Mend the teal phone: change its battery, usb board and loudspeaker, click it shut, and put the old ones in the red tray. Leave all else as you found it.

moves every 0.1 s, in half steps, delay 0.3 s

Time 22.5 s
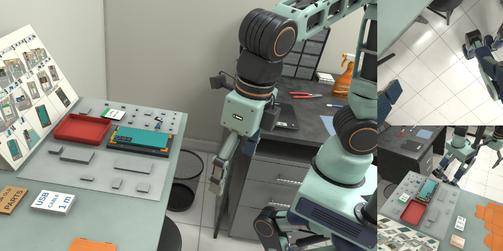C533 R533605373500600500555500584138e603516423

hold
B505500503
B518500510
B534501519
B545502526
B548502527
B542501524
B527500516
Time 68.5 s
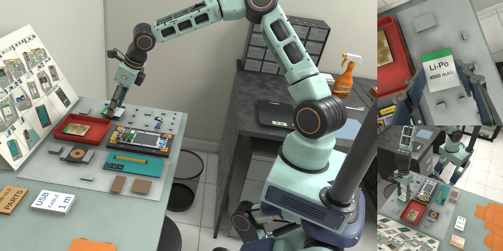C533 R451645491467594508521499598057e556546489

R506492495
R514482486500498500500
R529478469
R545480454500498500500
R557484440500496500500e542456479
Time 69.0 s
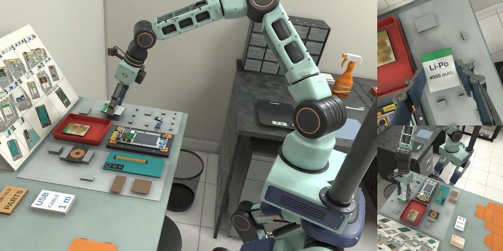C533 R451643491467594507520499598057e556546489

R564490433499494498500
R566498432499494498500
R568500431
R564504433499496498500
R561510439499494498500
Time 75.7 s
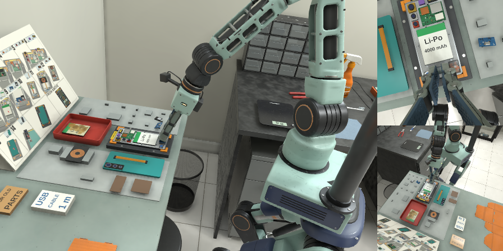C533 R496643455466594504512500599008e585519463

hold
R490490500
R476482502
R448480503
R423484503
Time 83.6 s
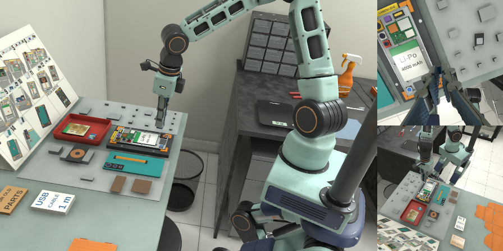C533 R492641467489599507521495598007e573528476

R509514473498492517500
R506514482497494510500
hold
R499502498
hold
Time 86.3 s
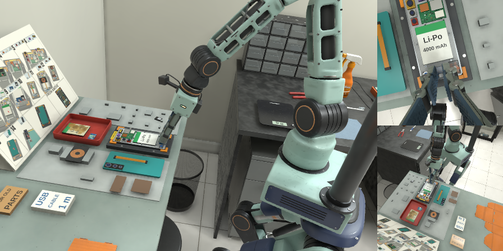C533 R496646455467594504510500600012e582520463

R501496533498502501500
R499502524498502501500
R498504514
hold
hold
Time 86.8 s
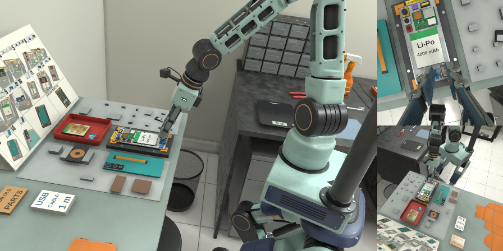C533 R496643461466594503511500599023e586520465

hold
R502506499
R502512499
R500512500
R500510500
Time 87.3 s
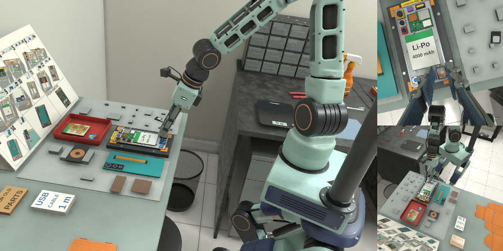C533 R496643462466594503511500599023e586520465

R500506500
R500504500
hold
hold
R500502500500502500490
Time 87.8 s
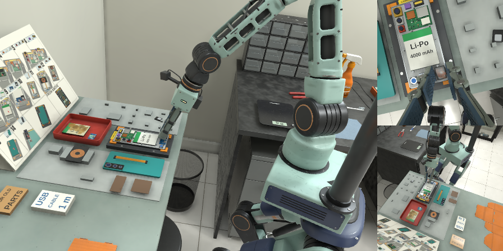C533 R496646462466594503511500599023e584520466

hold
hold
R500502500502500499493
hold
R500498500e503502508
R500496500e506500508
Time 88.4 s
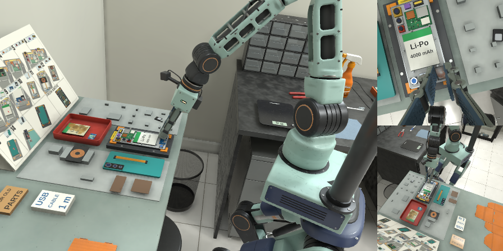C533 R496646462466594504512500599017e584520465

R500490500
R500486500
R500484500
R500484500
hold
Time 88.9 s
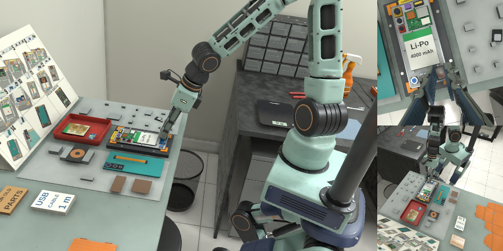C533 R496645462466594504512500599016e585520466

hold
hold
R488490502
R475480504
R449480507
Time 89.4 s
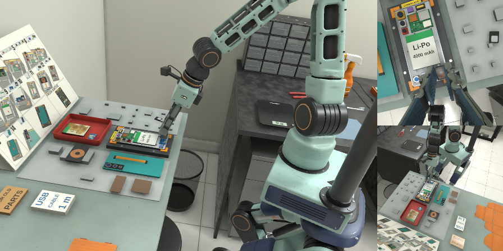C533 R496642462466594504512500599016e587520465

R426484510
R408490512
R400494513500500503500
R399500514e426546539
R399504514e424550533
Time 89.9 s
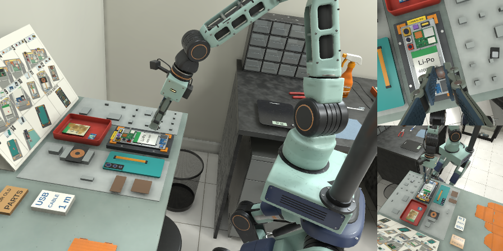C533 R483638464467594504512500599016e577525472

R398510513e421554522
R400518513501502502500e423556513
R410524513e429556508
R426530510
R449534507
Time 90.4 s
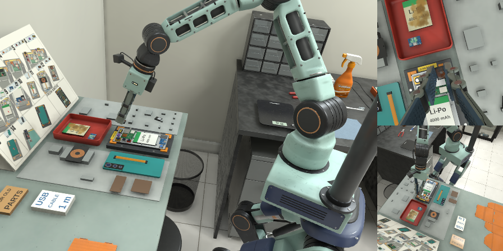C533 R458639467467594504512500599016e560536480

R471534505
R488522502
R497514500
R500508500
R501504502500500500510
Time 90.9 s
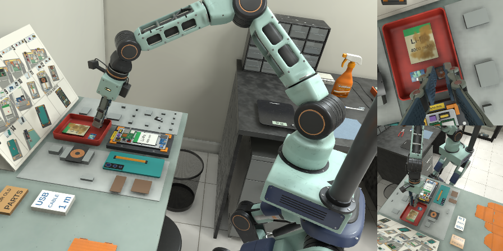C533 R441648470467594505513500599016e544549481

R500502500500500500507
hold
hold
hold
hold
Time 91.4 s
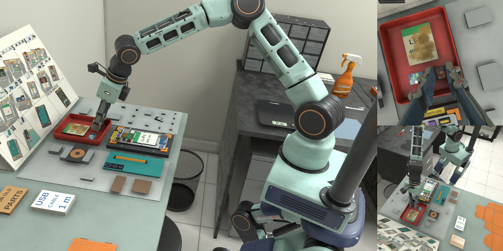C533 R441650470466594505513500599024e544549481

R501486502
R502472503
R513466507500502500500
R527468512500506500500
R550472524500510500500
R573476537500514500500e565454507
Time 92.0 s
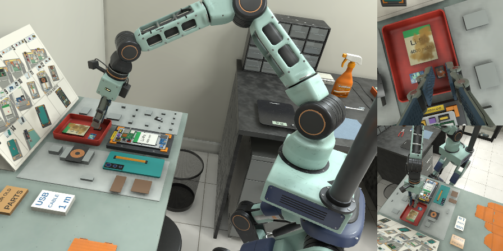C533 R442645471466594505513500599024e547547481

R586484544500516500500
R589492544499516498500
R589500544499516498500
R591504547499516498500
R589510544499516498500
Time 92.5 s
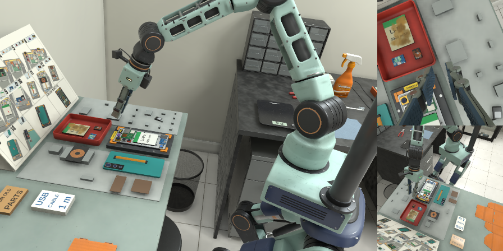C533 R461640480466594509526500597024e563535481

R585514542500514497500
R570520536500512497500
R556526529499510498500e526492497
R534526517500506500500e511500504
R516522508502504499500
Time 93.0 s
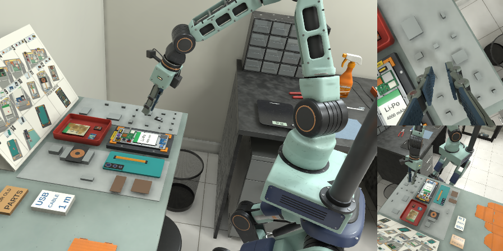C533 R483642490468594513538500593024e576527477

R506512501
R502504499
hold
hold
R498506501500498500500
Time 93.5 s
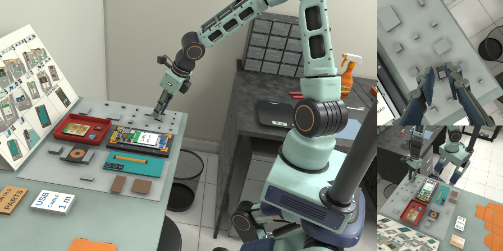C533 R489647493469594515542500591024e579526476

R500512503500496500500
R501514502
R500512500
hold
R500504500
hold
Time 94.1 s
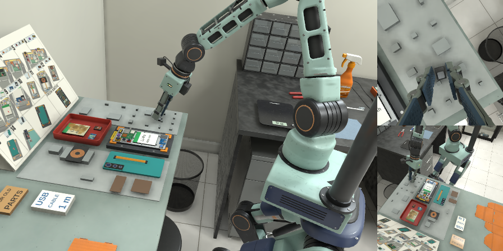C533 R489649494469594514540500591024e578527478

R500500500500500500489
hold
hold
hold
hold
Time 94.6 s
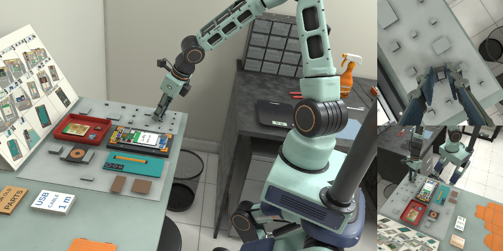C533 R489650494469594514540500591019e578527478

R500500500500500500493
R500498500
R500496500500500500504
R500492500
R500488500
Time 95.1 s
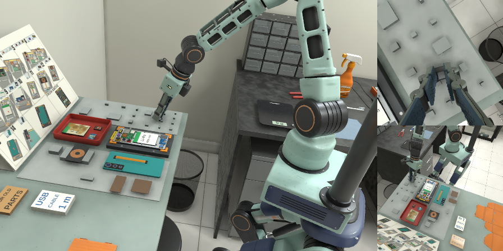C533 R489650494469594514540500591017e578527478

R500486500
R500484500
R500486500
hold
hold
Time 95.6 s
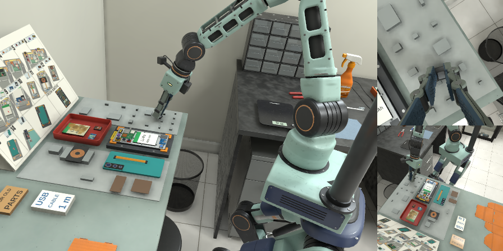C533 R489647494468594514540500591017e579526477

hold
R501490492500498500500
R505478478500494500500
R513474452500486500500
R517478428500480500500
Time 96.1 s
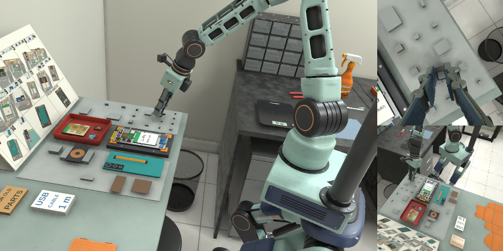C533 R489646494469594514540500592017e580526477

R520488410499476498500
R521496404499474498500e517486473
R520506415499476498500e512492483
R515514429499480498500e503496490
R509518454497488500500
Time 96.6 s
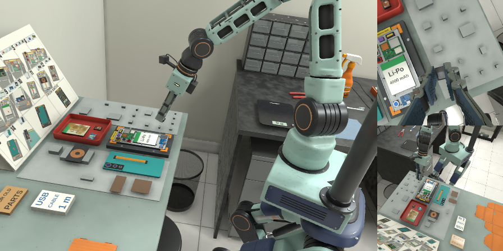C533 R493640476467594509525500597017e586521469

R506516475497492500500
R501510489
hold
hold
R501500502
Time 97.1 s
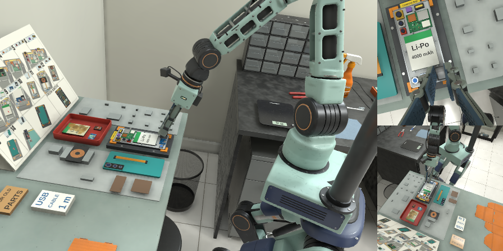C533 R496644462466594503511501599017e586520466

R500502500502500499500
R500506500504500492500
R498510501506500482500
R496510501503500482500
R497508500503502488500
R497504500
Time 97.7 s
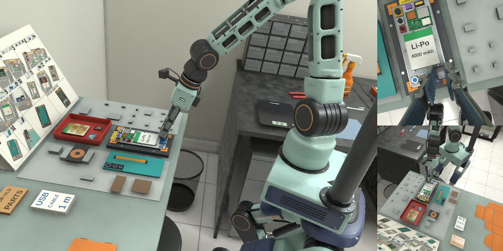C533 R496645462472596505511498599017e582521467

R498502497
R498502497
R496502498
R497502500496500501500
R498502501490498503500
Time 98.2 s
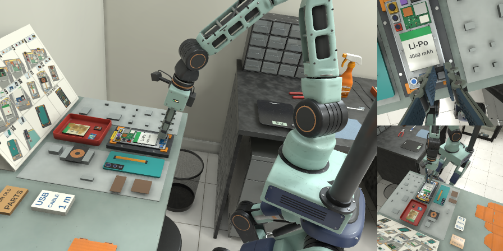C533 R495646462478597507512496599017e578523469

R501502502
R501502502498500501510
R501502502500500500504
R501500502500500500500
R500500500
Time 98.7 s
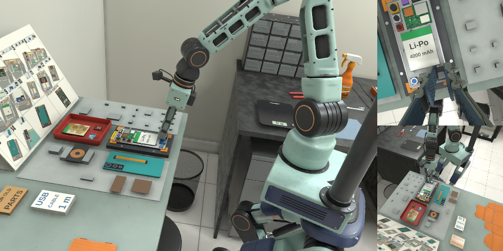C533 R495646462476597502511500599018e580523471

hold
hold
R500492500
R499482498500500500494
R493476485501500502500
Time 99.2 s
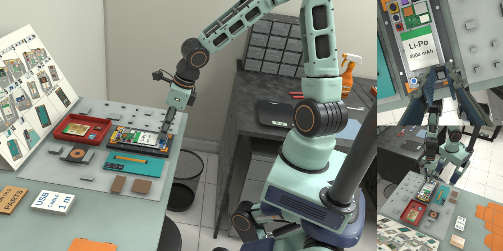C533 R495646462476597502511500599021e580523471

R485476466501500504500
R477482439499500506500
R468488421501502507500
R463498409502502509500e464500467
R465506411502500509500
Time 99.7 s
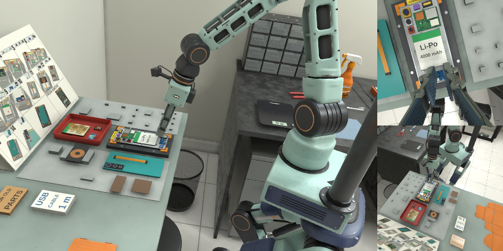C533 R492641455474596503511500599015e580521466

R469516422499500508500
R476520437498500507500
R483522460
R492520481500498503500
R498512494
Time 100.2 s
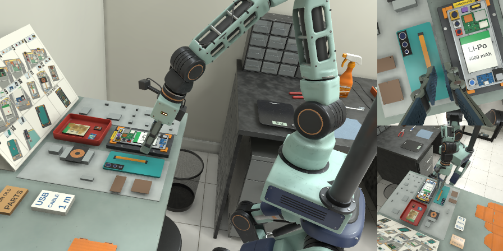C533 R483643434467594504512500599015e570523459

hold
hold
hold
R500506500
R501512502
R501512502
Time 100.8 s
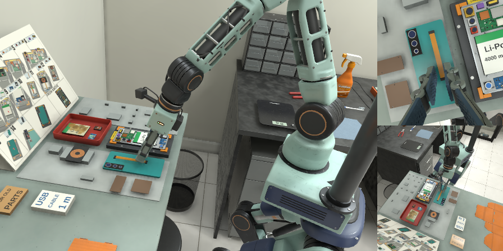C533 R482646431466594504511500599015e567523458

R498508501
R498506501
R500504500
hold
hold
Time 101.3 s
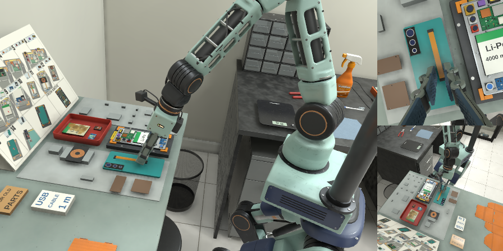C533 R482648431466594504511500599015e565524458

R500504500500500500492
hold
hold
hold
hold
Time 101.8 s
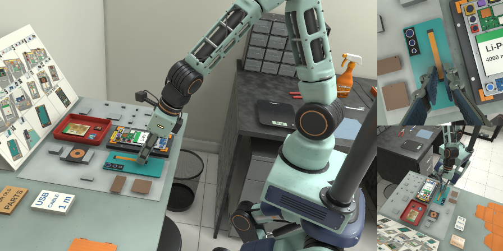C533 R482649431466594504511500599009e565524458

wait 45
R500502500
R500500500
R500496500
R500490500
R500486500
R500484500
R500484500
R502490499
